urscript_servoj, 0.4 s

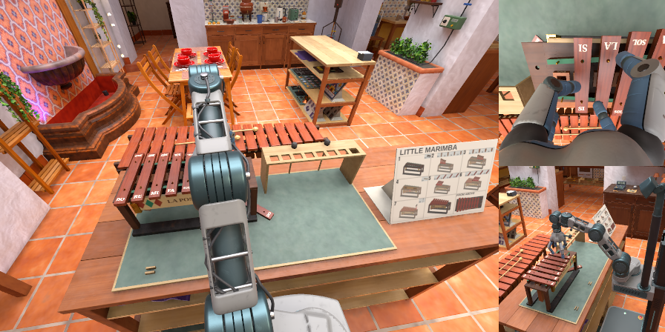R joints -74 71 33 49 0 98 -42, 557 189 271, 0 0 -100, 70 72 0, 42, tips 0 -16 158, 85 0 156, 0 45 158, -85 0 156. Torso joints 587. Base. Head -8 43. Camera 22 152 724, 73 -10 -68, -14 -99 0
servoj([-1.2973, 1.2326, 0.5768, 0.8585, -0.0010, 1.7038, -0.7329])
rq_move(189)
set_thumb([0.000, -0.016, 0.158])
set_index([0.085, 0.000, 0.156])
set_middle([0.000, 0.045, 0.158])
set_ring([-0.085, 0.000, 0.156])
set_torso([0.587])
set_base([0.000, 0.000, 0.0000])
set_head([-0.1383, 0.7488])

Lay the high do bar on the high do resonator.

servoj([-1.3498, 1.3598, 0.5299, 0.9280, 0.0065, 1.6815, -1.0079])
set_index([0.104, 0.000, 0.148])
set_middle([0.000, 0.046, 0.158])
set_ring([-0.104, 0.000, 0.149])
set_torso([0.585])
set_base([0.000, 0.000, -0.0002])
